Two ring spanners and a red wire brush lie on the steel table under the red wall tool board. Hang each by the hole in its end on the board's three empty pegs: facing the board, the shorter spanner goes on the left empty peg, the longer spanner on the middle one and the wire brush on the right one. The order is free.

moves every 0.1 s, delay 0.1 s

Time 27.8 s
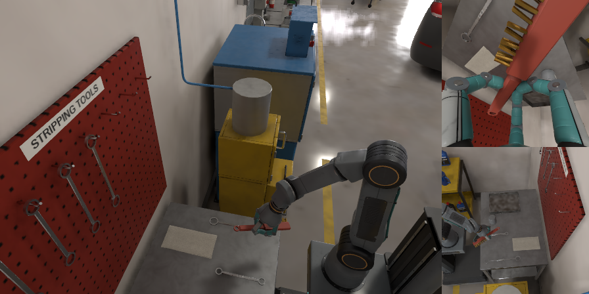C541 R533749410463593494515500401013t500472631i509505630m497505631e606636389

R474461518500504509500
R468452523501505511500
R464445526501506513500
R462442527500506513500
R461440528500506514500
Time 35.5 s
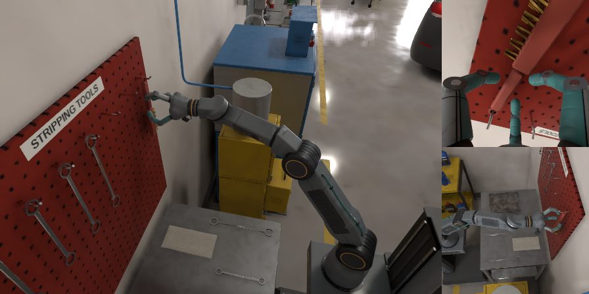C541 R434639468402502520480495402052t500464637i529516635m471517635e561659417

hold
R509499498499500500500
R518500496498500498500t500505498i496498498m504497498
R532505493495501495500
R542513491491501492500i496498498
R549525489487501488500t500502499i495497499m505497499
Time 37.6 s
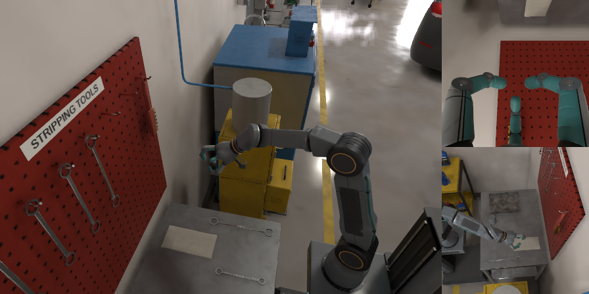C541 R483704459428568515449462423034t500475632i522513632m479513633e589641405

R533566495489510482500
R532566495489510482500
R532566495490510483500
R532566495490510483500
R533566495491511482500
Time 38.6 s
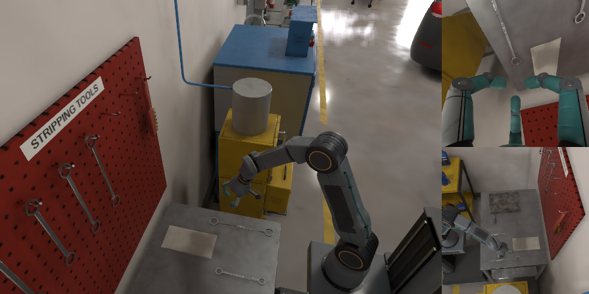C541 R510760455472596506414478453034t500475632i522513632m479513633e576649415

R522570497495510485500
R517571497496509486500
R512568498497508488500
R507563498498506490500
R504550499499505493500
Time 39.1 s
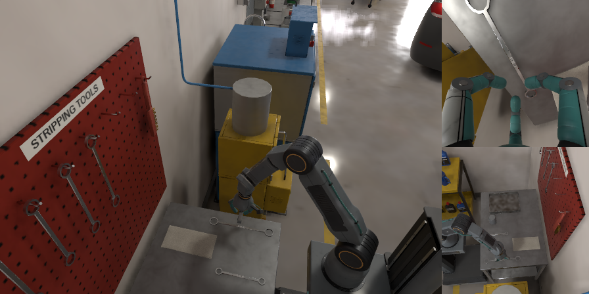C541 R519787454492600501406493466034t500475632i522513632m479513633e562662425

R502537499499503495500
R501522500
hold
hold
hold
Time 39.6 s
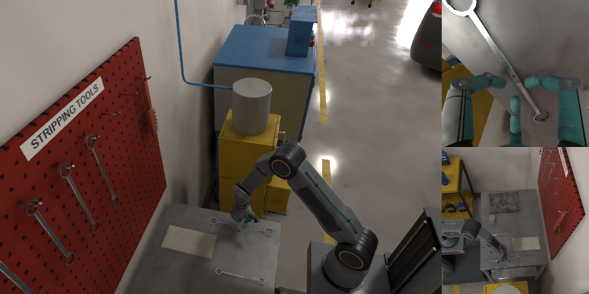C541 R520802454500600500404500471034t500475632i522513632m479513633e554672430

hold
R501505501501501500500
R502511503
R502516503500501499500
R501517502
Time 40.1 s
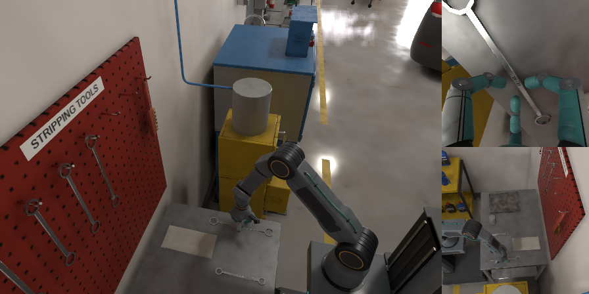C541 R521804454500600500404500471034t500475632i522513632m479513633e553673430

R501512500
hold
hold
R501502500t500506500i496498500m504498500
hold
hold
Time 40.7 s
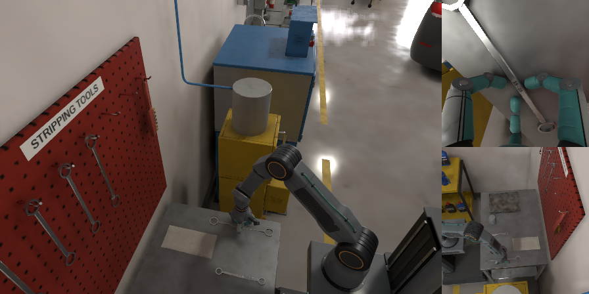C541 R521808455500600500404500472032t500477632i521512632m479512632e551676432

Rt500502501i497498501m503498501
Rt500502501i497498501m503498501
Rt500502501i497498501m503498501
Rt500503501i501500501m503498501
Rt500503501m503498501
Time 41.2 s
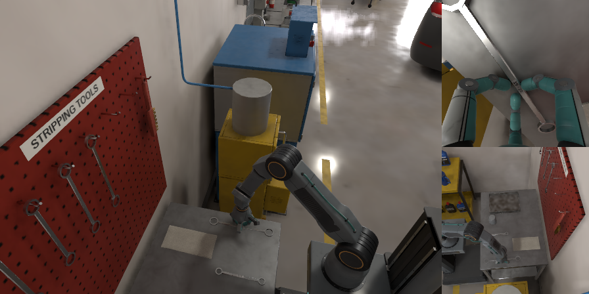C541 R521808455500600500404500472019t500483632i516510632m485509632e551676432

Rt500503501m503498501
Rt500503501m504498501
R500502499t500504501m504498501
Rt500504500m504497500
Rt500504500m504497500
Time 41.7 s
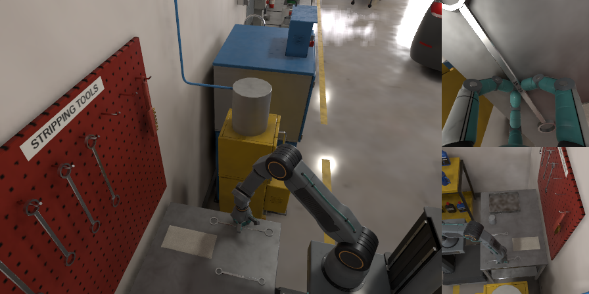C541 R521808455500600500404500472012t500488632i517510632m490506632e551676432

Rt500504500m504498500
Rt500504501m504498501
Rt500504501
Rt500501499i497498499m503499498
Rt500505495i490495494m509495493
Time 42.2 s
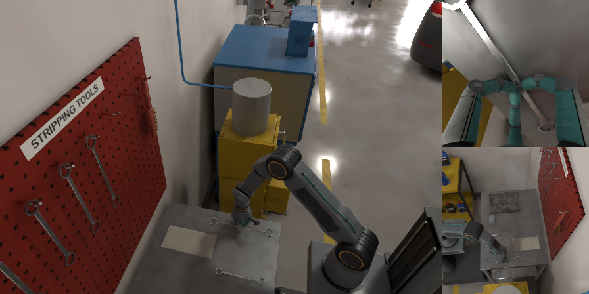C541 R521807455500600500404500472008t500492633i518510633m493504633e551676432

Rt500510491i485491489m514492487
Ri485491489m515492487
R500500500t500510493
R500496500i486492491
R500492500t500508495i489494493m511494491
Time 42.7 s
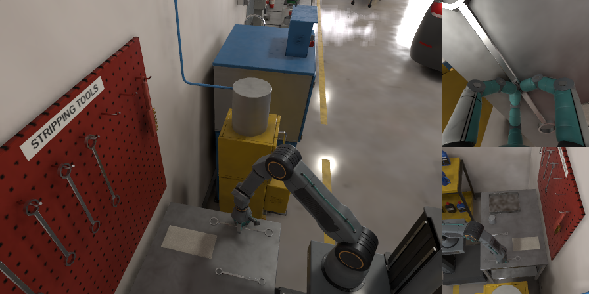C541 R521808455501600500404500472004t500493631i515509631m494503631e551676432

R500487500t500506496i492495495m508495494
R500483499
R501477499
R501471499
R500470500
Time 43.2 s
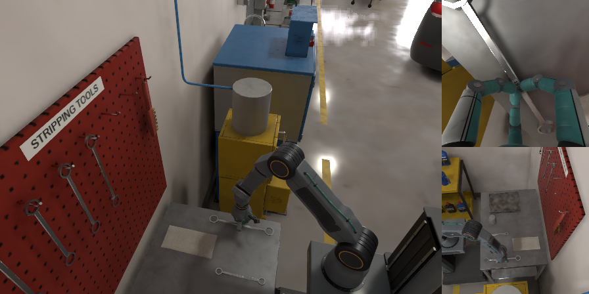C541 R521804455501600500404500472005t500493631i516509631m494503631e553673431

R501473500
R500482500
R500489500
hold
hold
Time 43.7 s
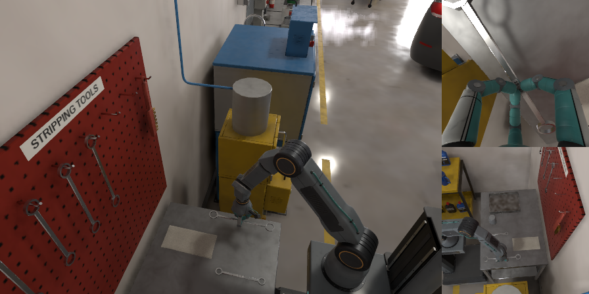C541 R521795455500600500404500472005t500493631i516509631m494503631e557668428

hold
R501491500500500501500
R501481500501500502500
R500464499501500504500
R498450499501500506500
R493439497501499509500
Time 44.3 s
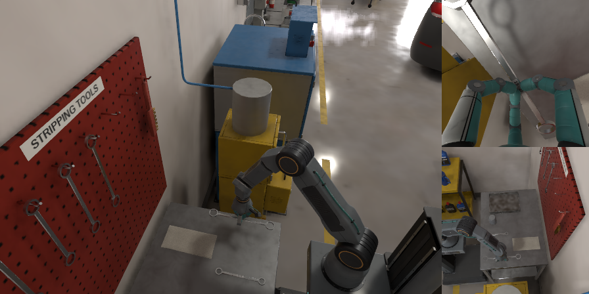C541 R521790455499600501404499472005t500493631i516509631m494503631e559664426

R489432497501499511500i491495495
R483429495502498514500
R478429494502498516500
R472430493502498518500
R468432492502498519500
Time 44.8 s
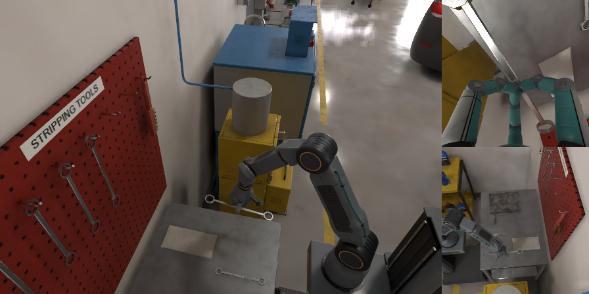C541 R515765453484599503406485470005t500493631i516509632m494503631e573651417

R466434492503498520500
R465435492503498521500
R464435492503498521500
R464434492503498521500
R464434492503498521500
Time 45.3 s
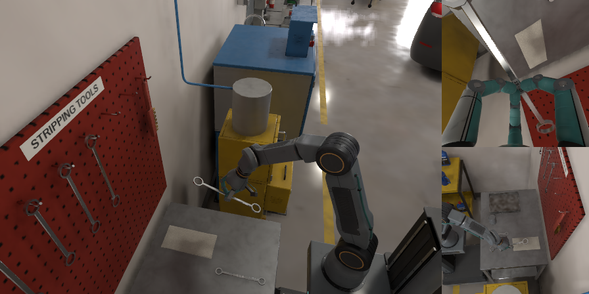C541 R501739450458591505414462467005t500493632i516509632m494503631e583644408

R464435492504498521500
R464435491504498521500
R464435491504498521500
R464435491504498521500
R464435492504498521500
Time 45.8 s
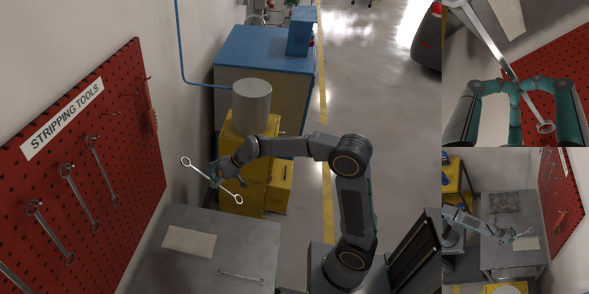C541 R486714447435576508428442463005t500493632i516509632m494503631e589640402

R464435492504499521500
R464436492504499521500
R464436492504499521500
R463436492504499521500
R463435492504499522500
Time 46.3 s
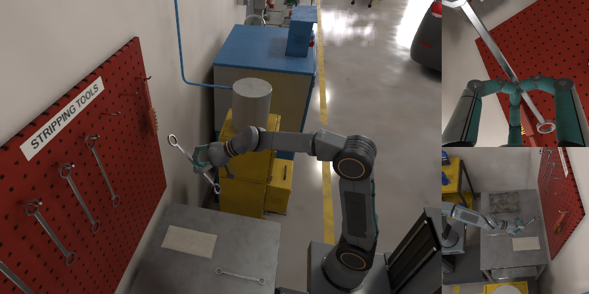C541 R471689444417555510447427458005t500493632i516509632m494503631e591640399

R463436492504499522500
R462436495504499521500
R462437497504499520500
R462441500504499519500
R465447503504499517500
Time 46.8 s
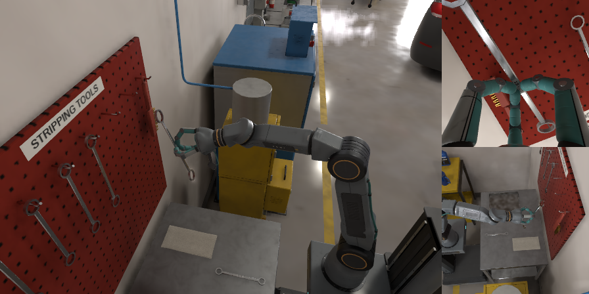C541 R456663441405530511469417453005t500493632i516509632m494503631e586641399

R471457503503500514500
R479468504502500510500
R487480503
R494489502501500504500
hold
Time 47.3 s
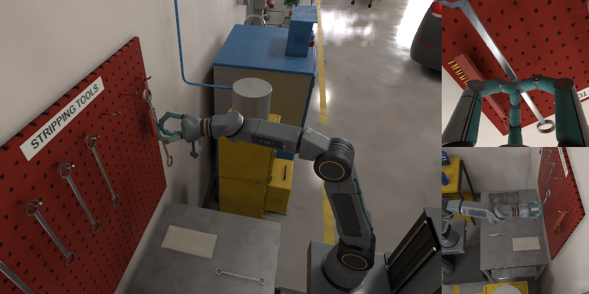C541 R445647442401513511483415450005t500493632i516509632m494503631e578644402

hold
hold
hold
R496499501499499500500
R490500503499498500500
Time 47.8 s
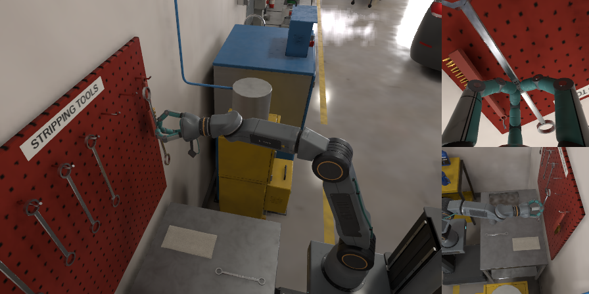C541 R444646442401511511485415449005t500493632i516509632m494503631e578645402

R485501505499498501500
R482503507499497501500
R482503506
R483503506
R483505505500499501500
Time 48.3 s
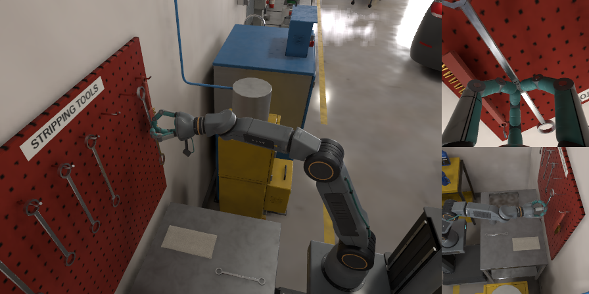C541 R439647444401510508487414450005t500493632i516509632m494503631e572648405

R483508504500500502500
R481510504500500503500
R480512504500500504500
R480512505500500504500
R482512504
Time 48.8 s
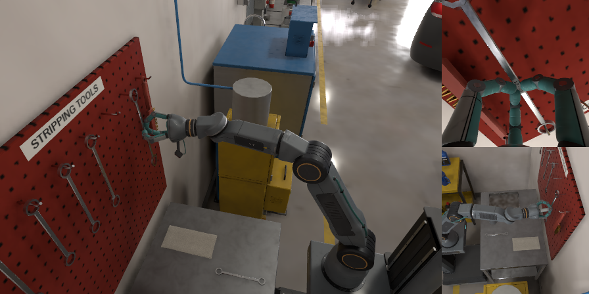C541 R431651445401508508489414450005t500493632i516509632m494503631e565653408

R488507503
hold
R499500500500500501500
R501499500
hold
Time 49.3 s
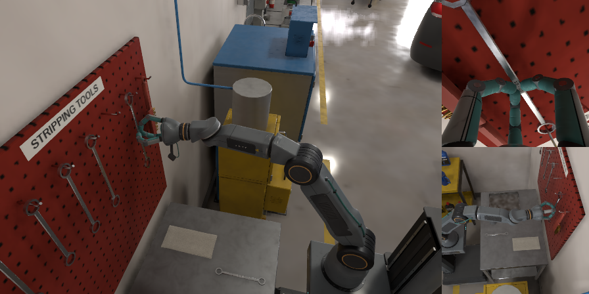C541 R426654447400506508491414450005t500493632i516509632m494503631e561656410

hold
hold
Rt500506496
Rt500500498i495497496m503499496
Rt500490501i501501500m492505500
Rt500483501i505503501m485509501
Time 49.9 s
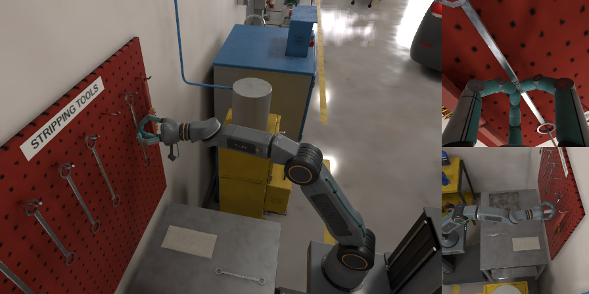C541 R426654447400505508492414450006t500492631i516509631m493503631e561656410

Rt500484502i506504502m485510502
Ri505503501
Rt500497500m496503501
Rm499501500
hold
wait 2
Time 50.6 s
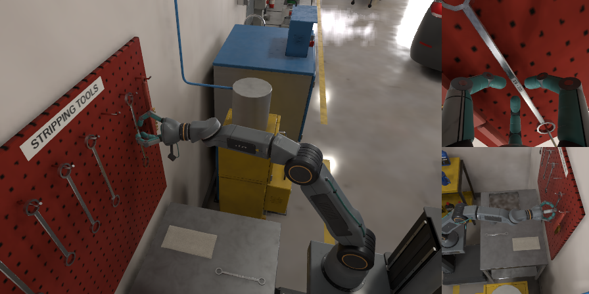C541 R426654447400505508492414450034t500475633i522513633m478512633e561656410

R509499499500500499500
R518499498500500498500
R531504496499500495500
R541512494499500491500
R549523490498500486500
R553534487497500482500
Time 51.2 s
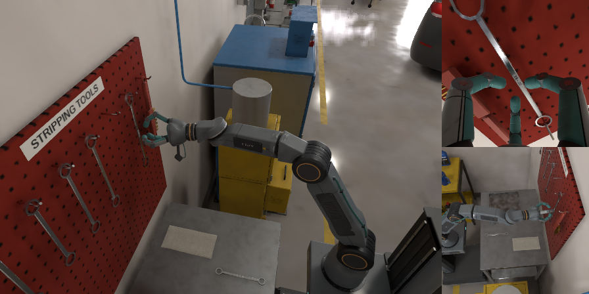C541 R432655446401508508489414450034t500475633i522513633m478512633e567651408

R552543483496500480500
R549549480496501479500
R545554478496501480500
R541557476497501480500
R538559475497500480500
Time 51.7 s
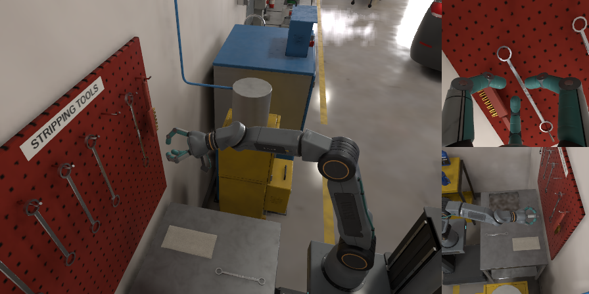C541 R453672439406533508467417454034t500475633i522513633m478513633e582643401

R536559474497500481500
R536559475497501481500
R536559474497501481500
R535559474497501481500
R535559475497501481500
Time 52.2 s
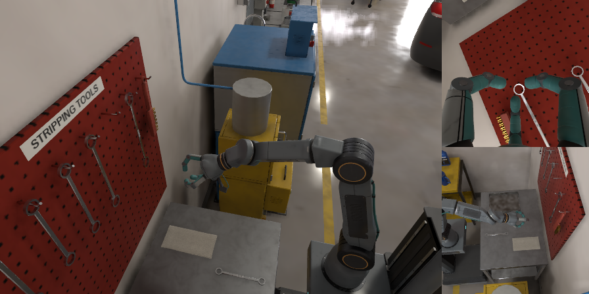C541 R467695430417555507447426458034t500475633i522513633m478513633e589640396

R535559475497501481500
R535559475497501481500
R535559474497501481500
R534559475497502481500
R534559475497502481500
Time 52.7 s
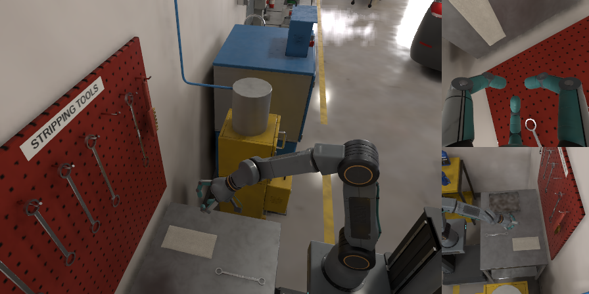C541 R480717420431572506432438461034t500475633i522513633m478513633e591639393

R534559475497502481500
R535559474497501481500
R535559475497501481500
R535559475498501481500
R534559475498502482500
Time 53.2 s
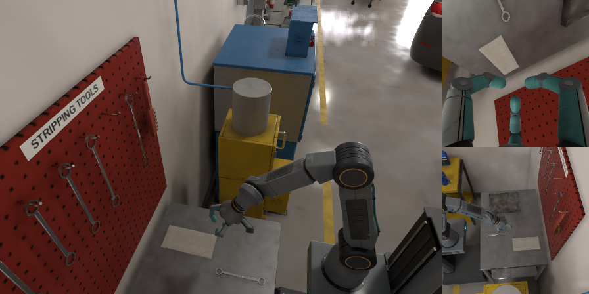C541 R495743409454589504417458464034t500475633i522513633m478513633e586640392

R534559474498502482500
R533559475498502482500
R532561476498502482500
R529563479498501483500
R524566482498501484500
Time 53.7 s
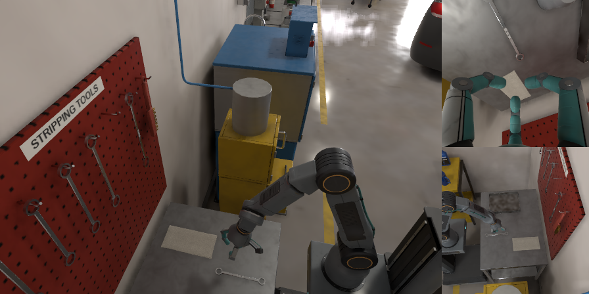C541 R508764401474597503409476467034t500475633i522513633m478513633e573645391

R519568486498501485500
R513566491498501488500
R508561495499501490500
R505549498499501493500
R502536499
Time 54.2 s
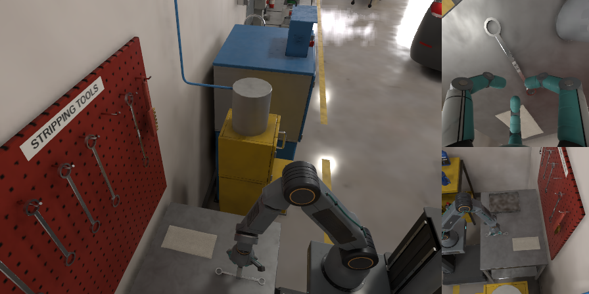C541 R517793394495600501405496469034t500475633i522513633m478513633e552658391

R501521500
R501510500500500499500
hold
hold
hold
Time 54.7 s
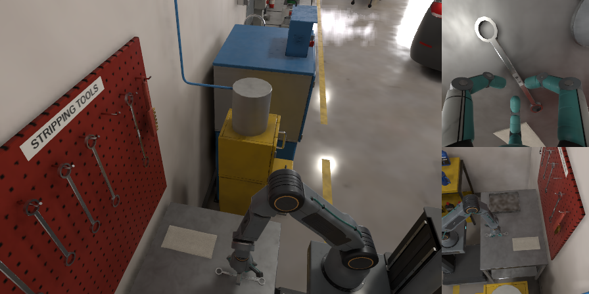C541 R517802394500600501405500470034t500475633i522513633m478513633e545666391

hold
R500506501499501500500
R499512501499502500500
R499517501
R499517501500502500500
R500512501
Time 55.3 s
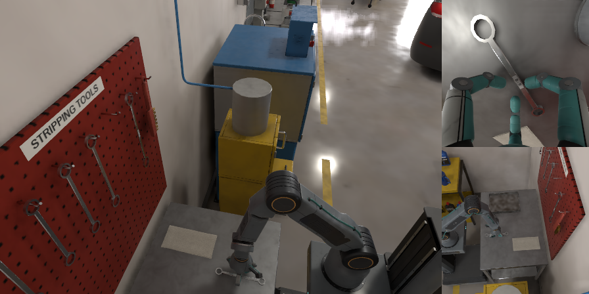C541 R517805394500600500404500471034t500475633i522513633m478513633e543668392

hold
R501503500
Rt500505501i496498501m504498501
hold
hold
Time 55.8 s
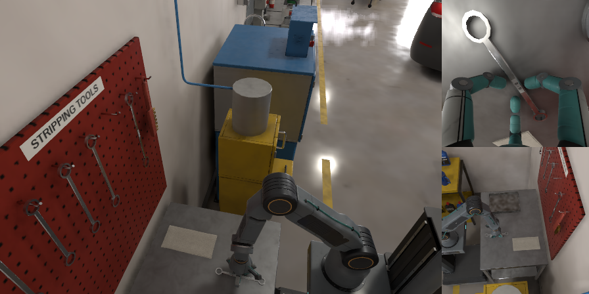C541 R517808394500600500404500472034t500475632i522512632m479512632e541670392

Rt500503501i496498501m504498501
Ri496498501m504498501
Rt500502500m504498500
Rt500503500i496498500m504498500
Rt500503501i496498501m504498501
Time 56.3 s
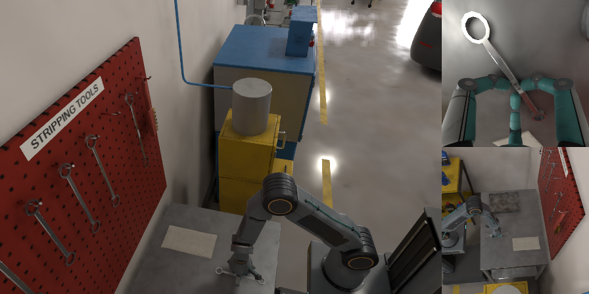C541 R517808394500600500404500472019t500482632i515509632m486509632e541670392

Rt500503501i501500501m504498501
Rt500504501m504498501
Rt500504500m504498500
Rt500504500m504498500
R501503500t500504500m504498500
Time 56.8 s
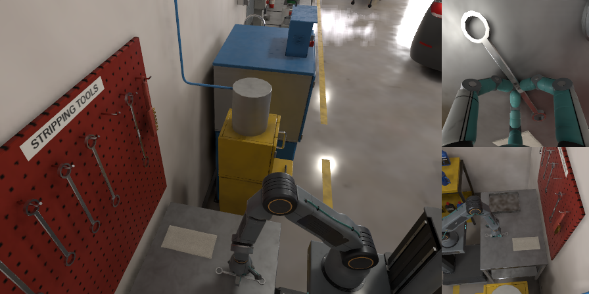C541 R517808394500600500404500472012t500487632i515508632m490506632e541670392

Rt500504500m504498500
Rt500504501m504498501
Rt500504500m504498500
Rt500504500m500501500
Rt500500499i499500500m501500500
Rt500504497i493496496m507497495
Rt500508494i488493492m513493490
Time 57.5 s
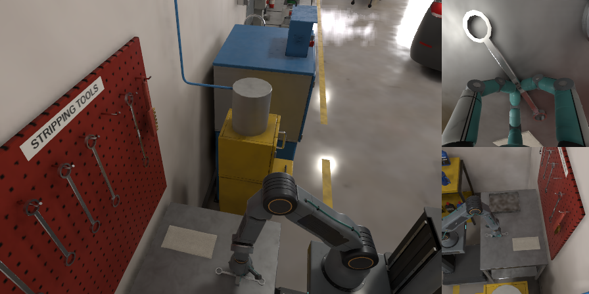C541 R517808394500600500404500472007t500492632i516509632m493503632e541670392

R501502500t500511492i484491489m516492487
R501498500
R501493500
R501488500
R500484500
R500477500
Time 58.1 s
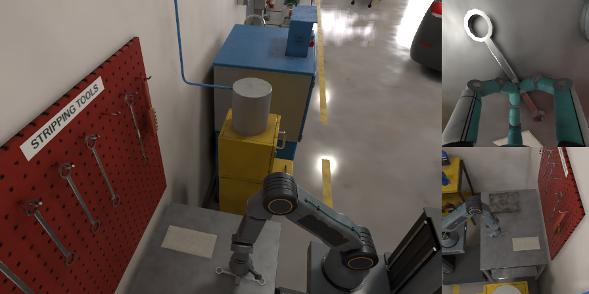C541 R517807394500600500404500472004t500493631i515509631m494502631e542669392

R500472500
R501470500
R501473501
R501481501
hold
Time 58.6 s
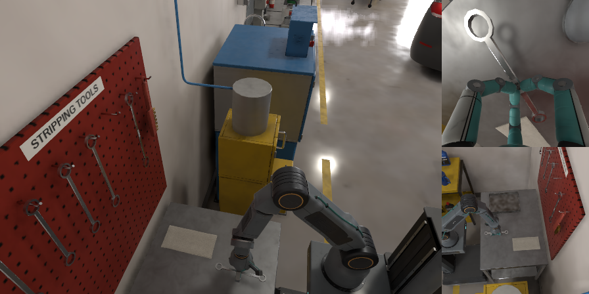C541 R517797394500600500404500472004t500493631i515509631m494502631e548662391

hold
hold
hold
R500491500500500501500
R500481500500500502500
R499465501500499504500
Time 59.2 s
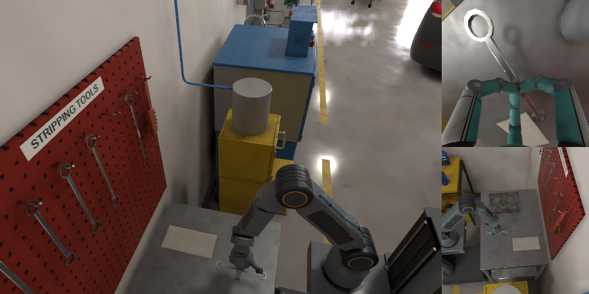C541 R517794394500600500404500472004t500493631i515509631m494502631e550660391

R498451502500499506500
R494439503501499508500
R490432504501499510500
R484429506501499513500
R478429508501498515500
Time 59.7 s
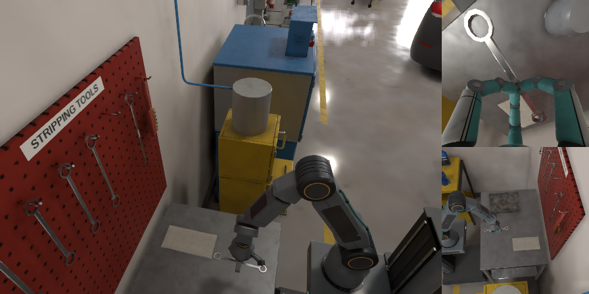C541 R515776395491600501405492471004t500493631i515509631m494502631e565649390

R473430509502498516500
R469432510502498517500
R468433511503498518500
R466434511503498519500
R466434512503498519500
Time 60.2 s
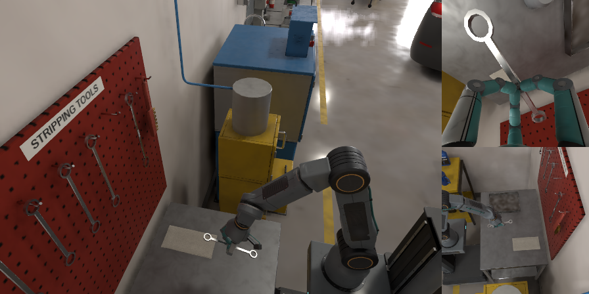C541 R504749398470596502409473468004t500493631i515509631m494502631e584641389

R466434511503498519500
R466434512503498519500
R466435511503498520500
R465435512503498520500
R465435512503498520500
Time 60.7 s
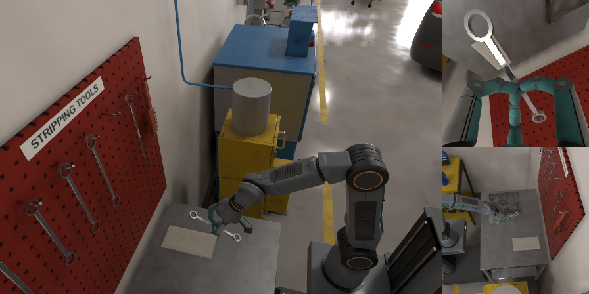C541 R489724402447585505420452464004t500493631i515509631m494502631e593638388

R465434512503499519500
R465434511503499519500
R465435511503499519500
R465435512504498520500
R465435512504498520500
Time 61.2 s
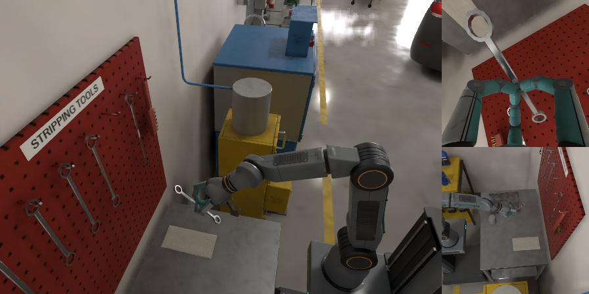C541 R475698407428569506435435461004t500493631i515509631m494502631e596638389

R465435512504499520500
R465435511504499520500
R465435511504499520500
R465435511504499520500
R464436512504499519500
